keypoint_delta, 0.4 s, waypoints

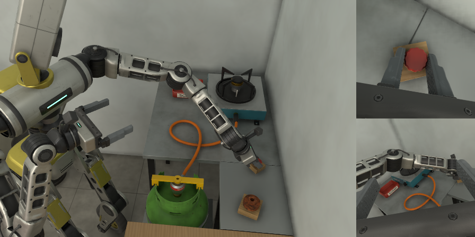R -162 587 637, 77 7 64, 63 10 -77, 110. L 323 980 802, 61 79 10, 17 -1 -98, 30. Base. Camera 1017, 1 68 73, 100 -1 0

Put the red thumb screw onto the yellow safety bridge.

R500500500 L482453497498500498503500490 B500500500
